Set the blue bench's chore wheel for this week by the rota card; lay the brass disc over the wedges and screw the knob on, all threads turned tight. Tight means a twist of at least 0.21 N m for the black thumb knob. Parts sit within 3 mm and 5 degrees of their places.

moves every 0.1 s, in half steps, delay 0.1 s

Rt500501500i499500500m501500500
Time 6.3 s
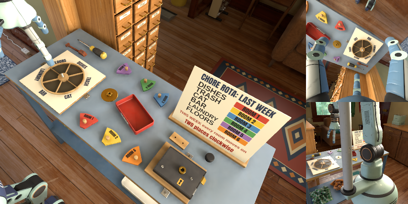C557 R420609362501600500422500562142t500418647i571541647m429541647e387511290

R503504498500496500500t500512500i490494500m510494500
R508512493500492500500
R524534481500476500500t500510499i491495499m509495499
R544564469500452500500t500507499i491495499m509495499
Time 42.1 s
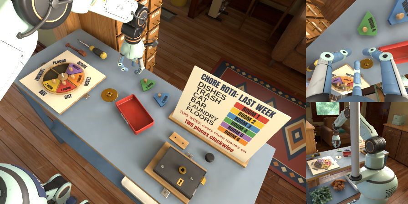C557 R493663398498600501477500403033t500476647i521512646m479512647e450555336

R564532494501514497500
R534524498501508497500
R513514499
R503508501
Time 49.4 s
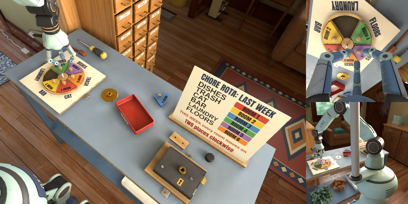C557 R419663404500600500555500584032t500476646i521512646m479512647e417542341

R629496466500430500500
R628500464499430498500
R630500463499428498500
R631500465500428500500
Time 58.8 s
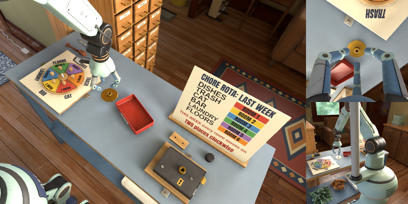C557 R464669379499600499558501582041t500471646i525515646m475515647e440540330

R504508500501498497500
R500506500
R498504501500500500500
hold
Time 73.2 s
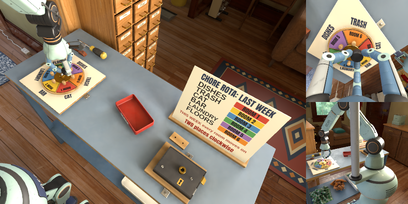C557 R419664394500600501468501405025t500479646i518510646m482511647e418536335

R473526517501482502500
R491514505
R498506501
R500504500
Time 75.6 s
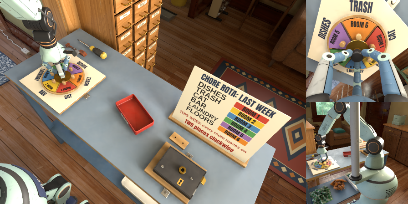C557 R414671397500600501439501421025t500479646i518510646m482511646e415542341

R500502500500614500500
R500502500500612500500
R498502501500612500500
R498502501500614500500
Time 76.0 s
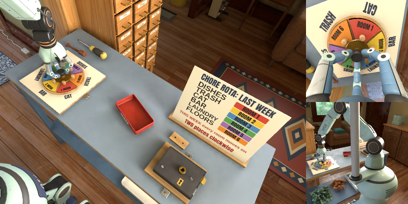C557 R414672397501600501400501495025t500479646i518510646m482511646e414542341

R500502500500614500500
R500502500498616501500
R498502501498614501500
R498502501499614498500
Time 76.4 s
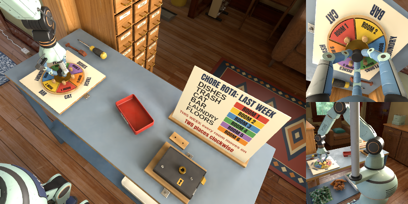C557 R414672397501600500432500573025t500479646i518510646m482511646e414543341

R498502501499614498500
R500502500500614500500
R500502500500616500500
R500502500500614500500
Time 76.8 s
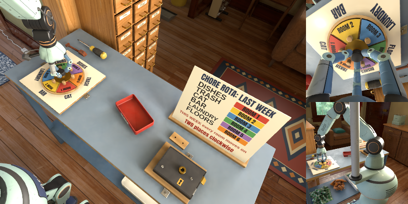C557 R413672397501600499513501599025t500479646i518510646m482511646e414543342

R500502500500612500500m520487488
R500502500500616500500
R500502500500612500500
R500500500499614498500
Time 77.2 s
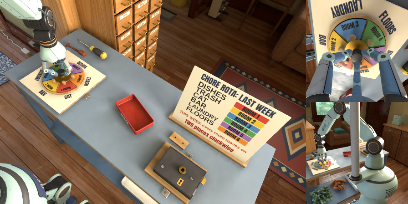C557 R414672397500600499583501556025t500479646i518510646m482511646e415543342

R500498500499616498500
R500498500500616500500
R500496500500614500500
R500494500500614500500
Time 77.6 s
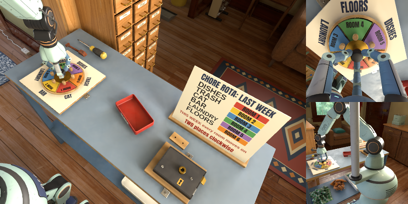C557 R414672397499600500596501472025t500479646i518510646m482511646e415543342

R500492500499616498500
R500492500499614498500
R500492500500606500500
R500492500502566499500
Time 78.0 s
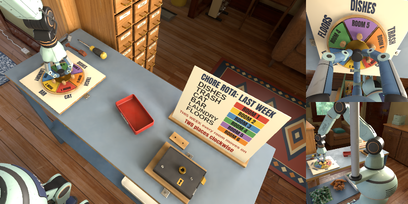C557 R414671397499600500542500409026t500479646i518510646m482511647e415543341

R500492500502524499500
R500492500500504500500
hold
hold
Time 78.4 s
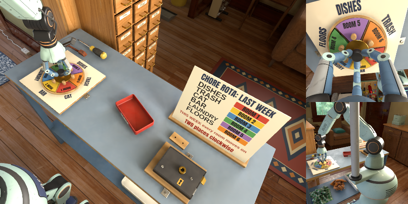C557 R414671397499600500523501403026t500479646i518510646m482511647e415542341

R500494500500496500500t500511495i485493492m516490491
R500494500500492500500t500504499i495498498m506497498
R500494500500482500500t500499500i501500500m499501500
R500496500500466500500t500497500i503501500m498502500
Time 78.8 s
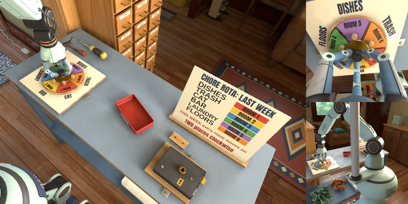C557 R414671397499600500528501404027t500478647i518511647m481511647e415542341

R500498500500432500500t500496499i504501499m497502499
R499502498500402500500t500497500i503501500
R499504498499388503500
R500504500499384503500
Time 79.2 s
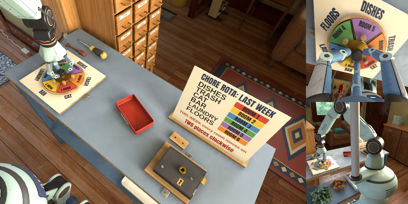C557 R414671397499600500577501436035t500474646i522512646m478513647e415542341

R500504500500386500500
R500502500500386500500
R500502500500386500500t500499500
R500500500501386502500
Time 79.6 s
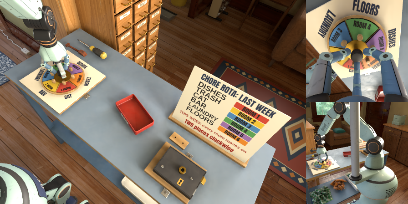C557 R414671397500600499598500518035t500474647i522513647m477513646e415543342

R500500500501386502500
R502500499500386500500i501501500
R499500498500386500500
R500500500500384500500
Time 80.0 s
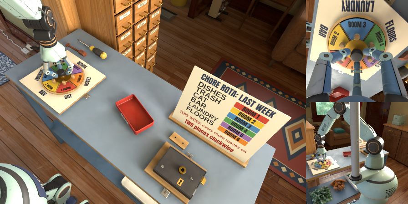C557 R414672397500600499549500587036t500473647i523513647m477513646e414543342

R500500500500386500500
R500500500500384500500
R500500500500386500500
R500500500498386501500
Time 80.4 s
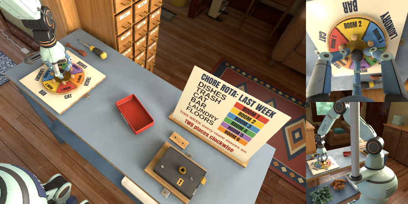C557 R414672397501600500465500594037t500473647i523514647m477513646e414543342

R500500500498384501500
R500500500501386502500
R500500500501384502500
R500500500500384500500
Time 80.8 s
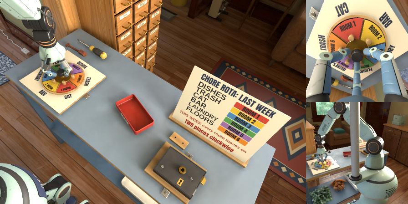C557 R414672397500600500406500533037t500473647i523514647m477513646e414543341

R500500500500384500500
R500500500501386502500
R500500500501386502500
R500500500500384500500
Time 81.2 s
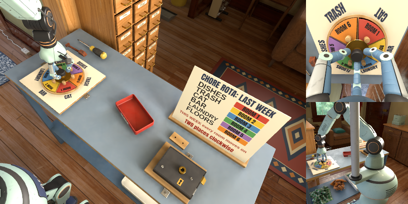C557 R414672397500600501414500448037t500473647i523514647m477513646e415543341

R500500500500384500500
R500500500501394502500
R500500500501432502500
hold
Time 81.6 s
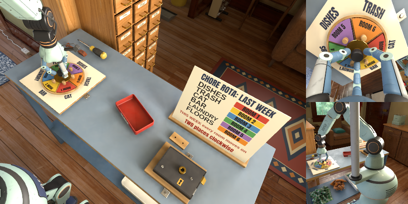C557 R414672397499600500479500402037t500473647i523514647m477513646e415543341

hold
hold
Rt500505500i496497500m504498500
hold
R500500500500504500500t500505500i495497500m504498500
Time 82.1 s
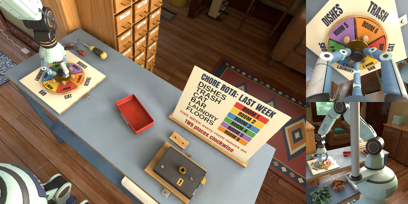C557 R414672397499600501482500402033t500476647i522512647m479512647e415543341

R500500500500508500500t500505500i495497500m504498500
R500500500500516500500t500501499i498499499m501499499
R500500500500528500500t500507497i491495495m509495496
R500500500499556498500t500513494i483491491m516490492
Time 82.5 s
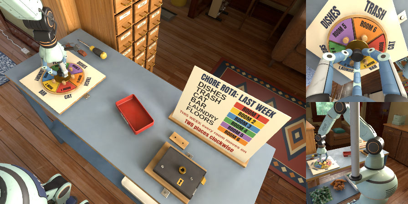C557 R414672397499600501473500404029t500478647i520511647m481512647e415543341

R500500500499582498500t500516492i479489488m520488489
R500500500500596500500m519488489
R500498500500606500500t500515493
R500498500499608498500
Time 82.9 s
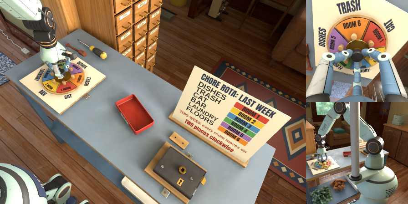C557 R414672397500600501421500439026t500479646i519510646m482511646e415543341

R500500500499608498500
R500498500499610498500
R500498500500610500500
R500498500500608500500
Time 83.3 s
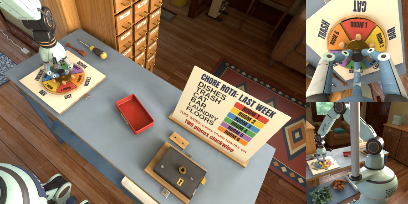C557 R414672397501600500401501517026t500479646i519510646m483511646e414543342

R500498500499610498500
R500500500499608498500
R500498500500610500500
R500498500500610500500
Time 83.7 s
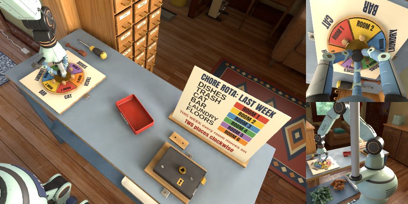C557 R414672397501600500445501584026t500479646i519510646m483511646e414543342

R500500500500610500500i479490489m517487490
R498498501500608500500
R500498500499610498500
R500500500499608498500
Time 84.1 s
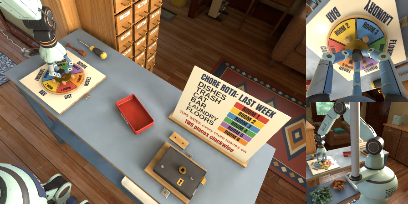C557 R414672397500600499526501597026t500479646i518510646m482510646e414543342

R500500500500606500500
R500498500500610500500
R500498500500610500500
R500500500500608500500
